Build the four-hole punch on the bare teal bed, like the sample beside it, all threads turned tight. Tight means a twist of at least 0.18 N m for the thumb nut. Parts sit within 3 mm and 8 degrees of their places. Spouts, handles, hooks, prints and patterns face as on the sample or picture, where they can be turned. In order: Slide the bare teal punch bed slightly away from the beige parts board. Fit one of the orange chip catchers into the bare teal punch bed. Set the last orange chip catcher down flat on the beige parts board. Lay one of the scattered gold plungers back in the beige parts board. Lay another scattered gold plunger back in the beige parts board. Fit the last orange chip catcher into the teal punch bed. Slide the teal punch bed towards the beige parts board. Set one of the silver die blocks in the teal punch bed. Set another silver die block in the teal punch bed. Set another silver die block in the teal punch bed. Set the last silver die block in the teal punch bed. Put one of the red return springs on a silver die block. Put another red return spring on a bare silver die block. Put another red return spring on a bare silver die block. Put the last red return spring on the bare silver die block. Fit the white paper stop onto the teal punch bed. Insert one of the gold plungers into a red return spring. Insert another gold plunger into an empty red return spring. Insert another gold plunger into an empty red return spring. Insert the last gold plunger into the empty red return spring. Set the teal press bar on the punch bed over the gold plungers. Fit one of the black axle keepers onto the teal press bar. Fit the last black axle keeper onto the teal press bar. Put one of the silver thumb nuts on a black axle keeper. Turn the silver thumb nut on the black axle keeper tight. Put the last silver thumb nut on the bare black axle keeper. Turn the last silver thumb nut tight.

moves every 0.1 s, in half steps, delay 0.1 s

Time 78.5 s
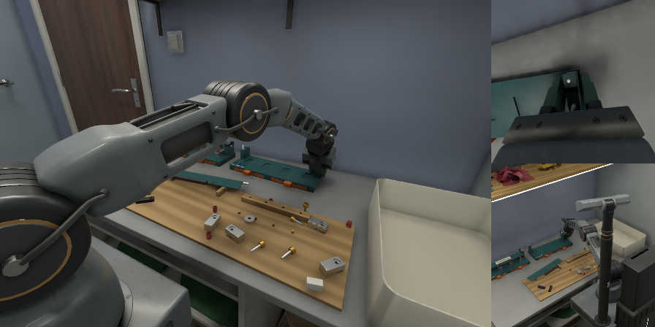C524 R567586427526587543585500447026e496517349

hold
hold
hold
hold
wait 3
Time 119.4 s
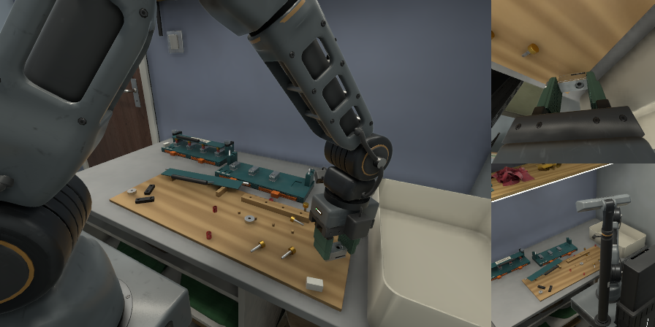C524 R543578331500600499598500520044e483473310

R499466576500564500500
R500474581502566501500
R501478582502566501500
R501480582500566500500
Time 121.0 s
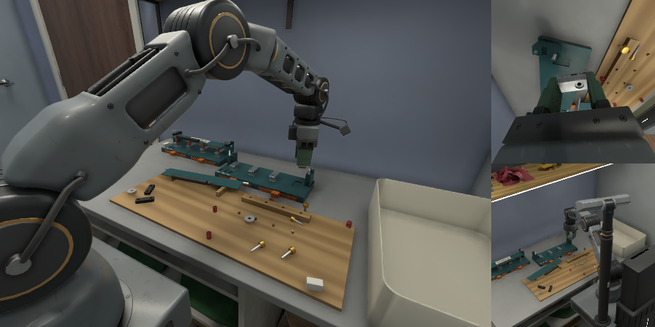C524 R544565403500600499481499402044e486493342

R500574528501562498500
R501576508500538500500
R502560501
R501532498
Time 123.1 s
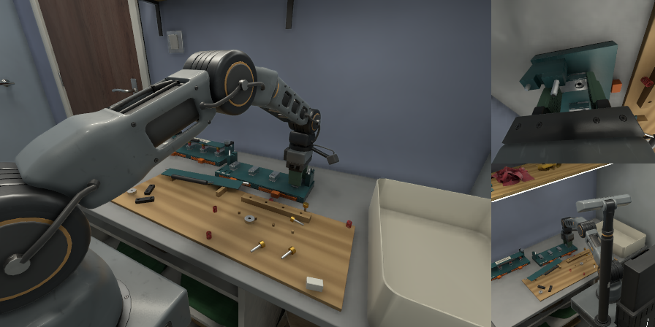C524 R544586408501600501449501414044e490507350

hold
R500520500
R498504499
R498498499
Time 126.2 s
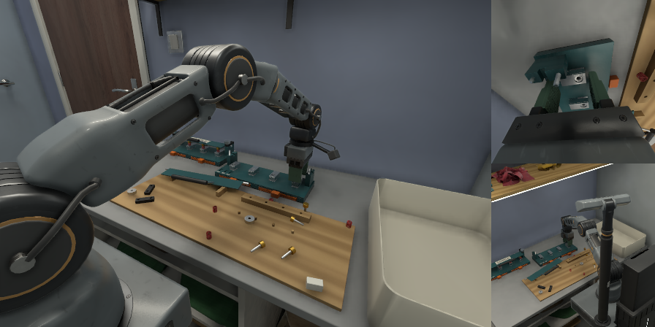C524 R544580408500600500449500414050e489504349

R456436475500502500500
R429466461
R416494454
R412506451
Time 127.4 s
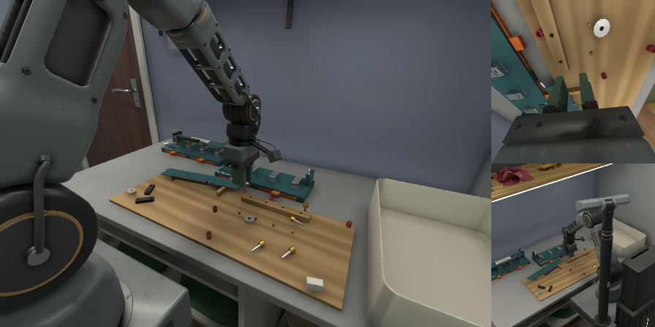C524 R497574383501600500448501415023e462469328

R436528465
R457528477499500502500
R480518490
hold
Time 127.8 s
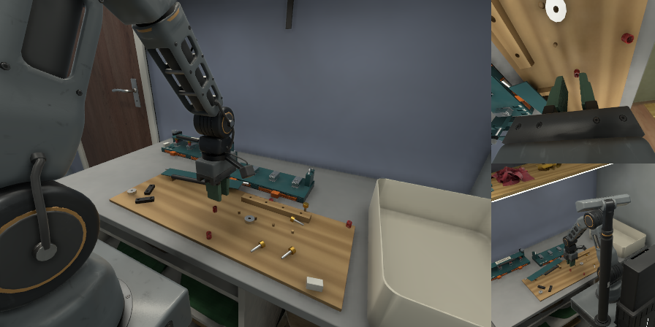C524 R483580375501600500448500415023e457466325

R500500500
hold
R500504500
R500522500
R500542500
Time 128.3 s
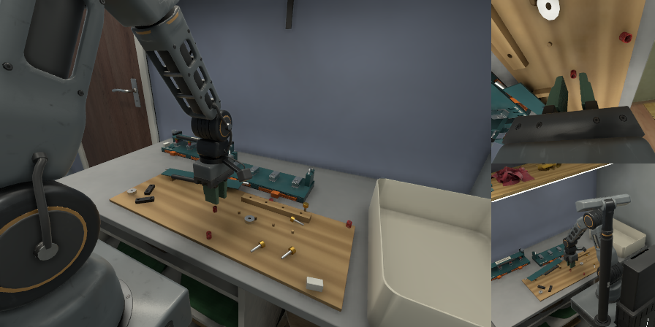C524 R482581375500600500448500415023e457466326

R502546501
R500538500
R500520500
hold
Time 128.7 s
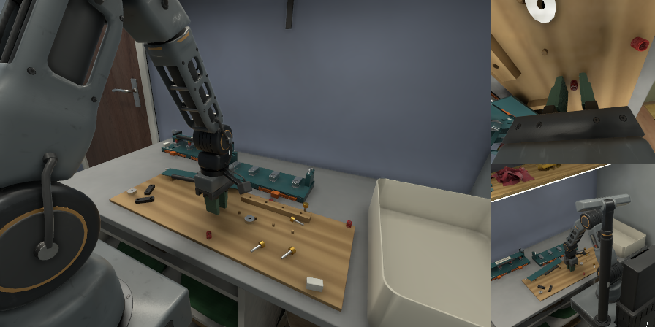C524 R482590375500600500448500415023e460470332

R500500500
R500500500500500500486
hold
hold
hold
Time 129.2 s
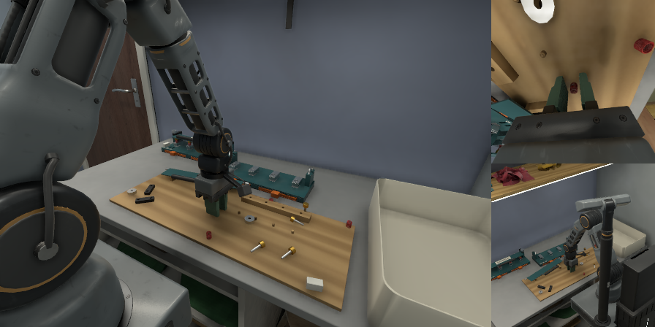C524 R482590375500600500448500415020e460470332

hold
hold
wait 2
R502478501
R505458509
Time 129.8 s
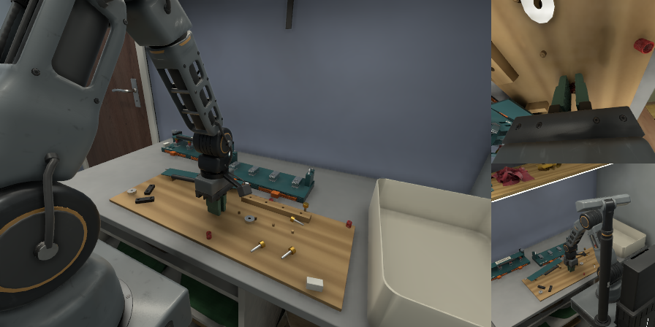C524 R482590375500600500448500415011e460470332

R520454536
R535464566
R544476583
R546486587
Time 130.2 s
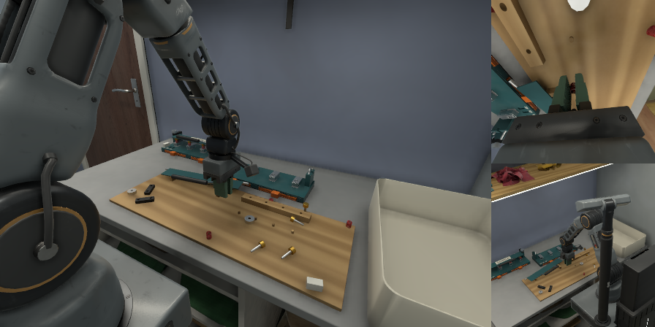C524 R488581385500600500448500415011e460470331

R547492588500498500500
R547494588
R547494588
R546494590
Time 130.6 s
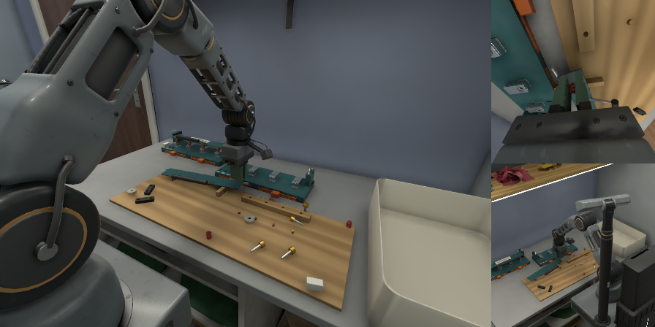C524 R498579404500600499449499414011e465478342

R546496587
R544500583
R535508566
R522516543
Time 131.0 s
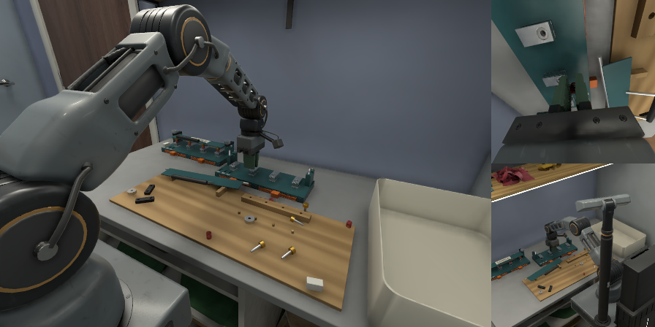C524 R508579422500600499449499414011e471492353

R511512521
hold
hold
hold
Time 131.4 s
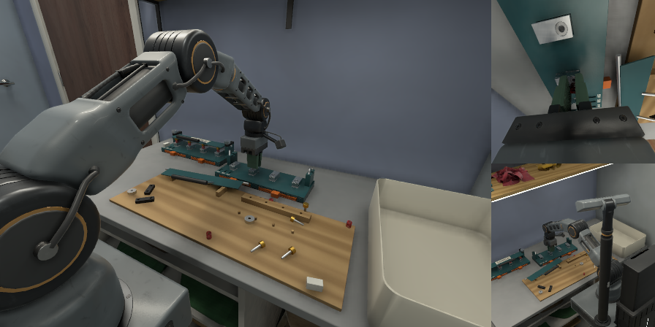C524 R510581426500600499448499414011e473499357

R500502500
R500506500
R500508500
R500508500
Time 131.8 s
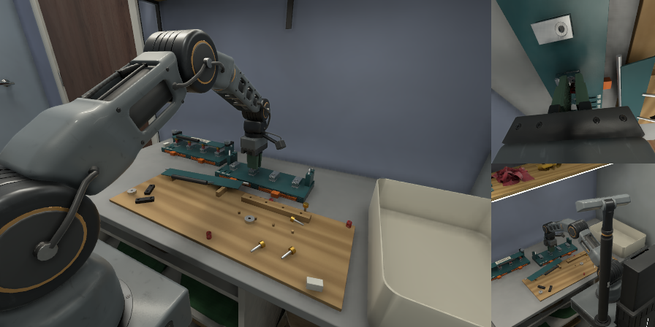C524 R510582426500600500448500414011e473499357

R500508500
R500508500
R500508500
R501508498
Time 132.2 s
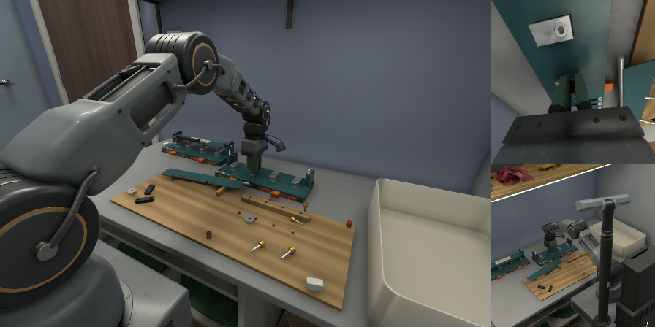C524 R510583426500600500448500414011e473500357

hold
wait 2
R500502500500500500507
hold
hold
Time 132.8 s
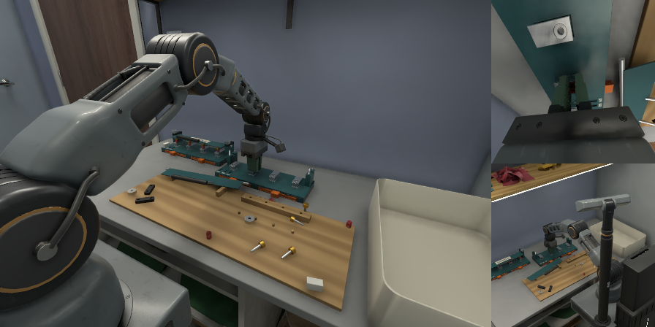C524 R510584426500600500449500414011e473500357

hold
hold
hold
R498476499
R496454492500500500504
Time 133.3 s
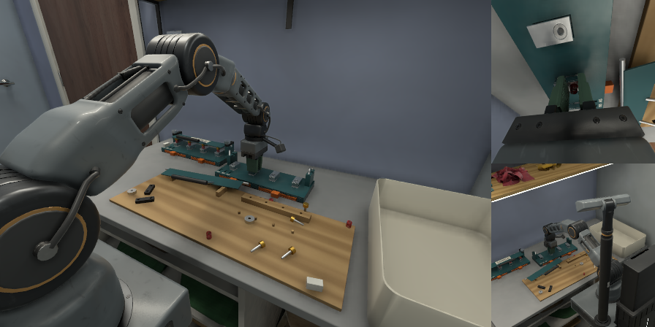C524 R510584426500600500449500414018e473500357

R486450463500502500500
R476462433
R470478412
R466496407
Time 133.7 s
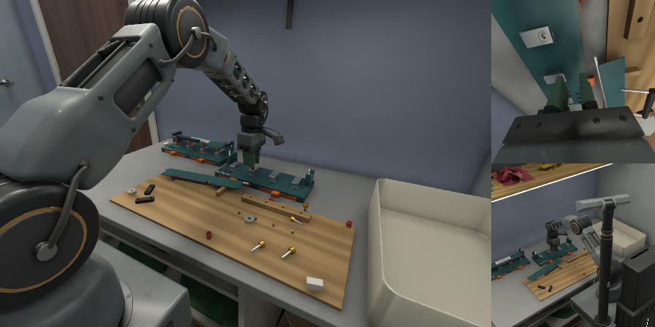C524 R506575416500600500448500415022e470489351

R465504406
R464504403
R466504404
R466504404
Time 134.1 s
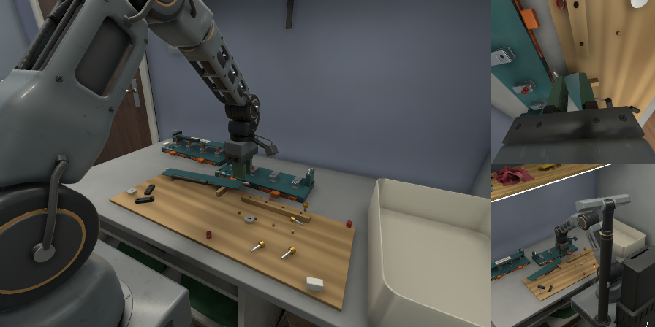C524 R499575395500600500448500415022e465475338

R466504404
R464506403
R464506403
R466504404
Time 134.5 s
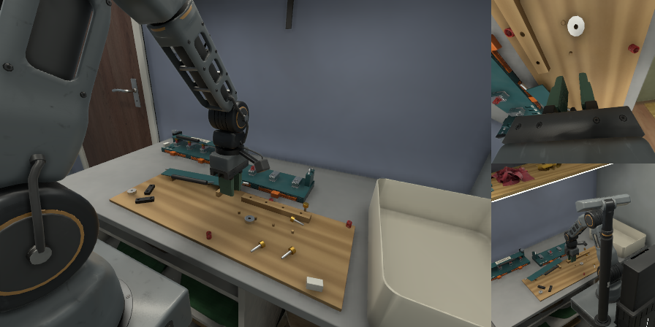C524 R491576374500600500448500415022e459467325

R466506407
R468510411
R475516429
R481520450
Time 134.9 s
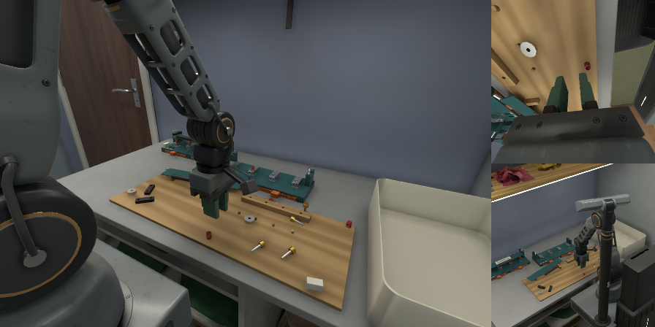C524 R483578353500600500448500415022e452461311

R490514474
hold
hold
hold
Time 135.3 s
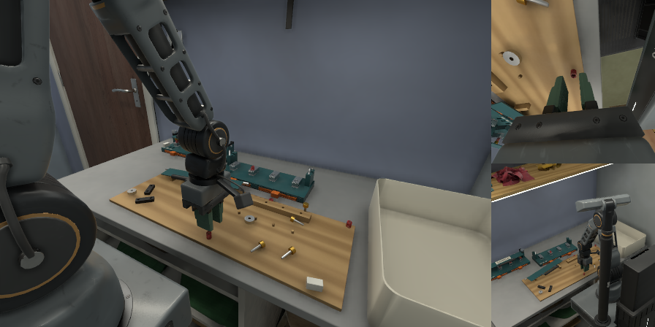C524 R482580350500600500448500415022e452461310

R500524500
R501546498
R503548500
R500536500
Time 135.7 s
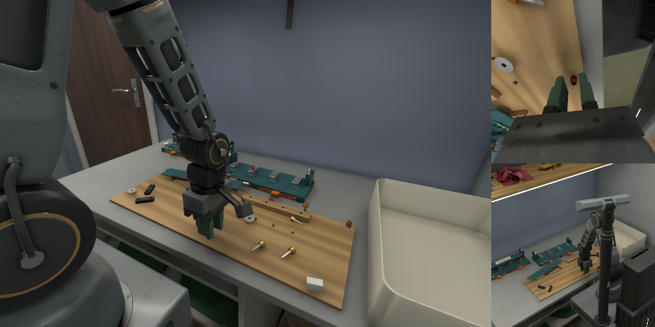C524 R482587350500600499448499415022e455463315

R500520500
hold
R500500500
R500500500500500500487
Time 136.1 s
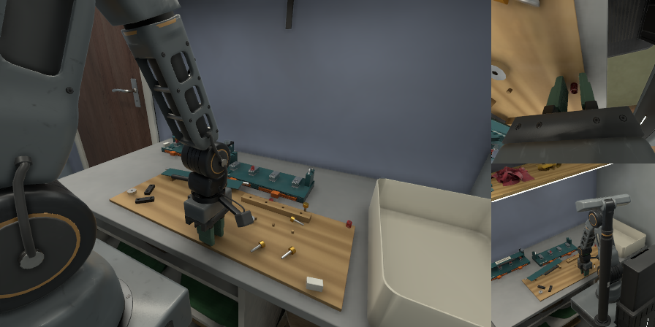C524 R482590350500600500448500415022e459464319

R500500500
hold
hold
hold
hold
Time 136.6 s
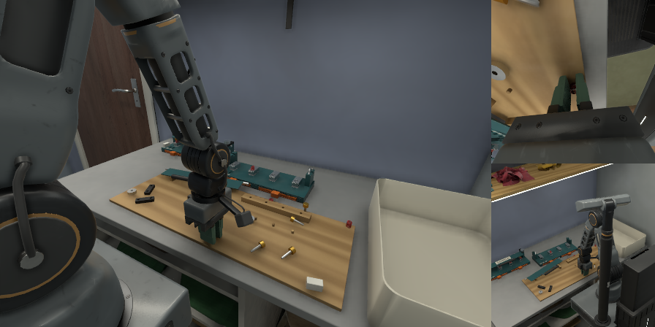C524 R482590350500600500448500415012e459464319

hold
R500500500500500500497
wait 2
R500478503
R507460511
R524458534
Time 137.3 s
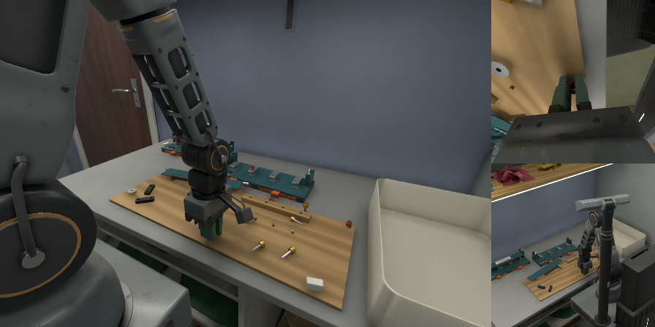C524 R482587350500600500448500415011e458464318

R543468562
R553480578
R557488583500498500500
R557492583
